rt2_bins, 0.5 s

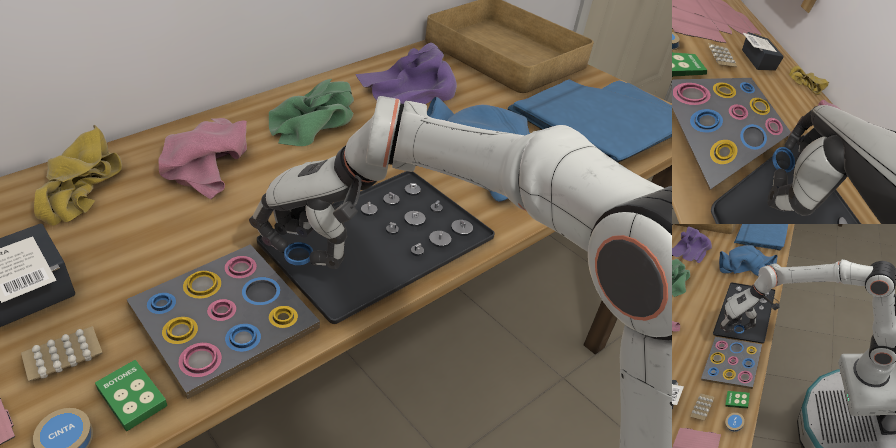R 666 -136 824, 0 1 -100, 97 25 0, 22, tips 24 36 154, 24 97 156, 9 62 93, -14 58 83, -30 58 75. Camera 138 383 1529, 50 -57 -65, -74 -67 2

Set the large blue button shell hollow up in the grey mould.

0 136 181 125 127 128 135 240 128 128 128 128 128 128 128 130 126 128 130 126 127 129 126
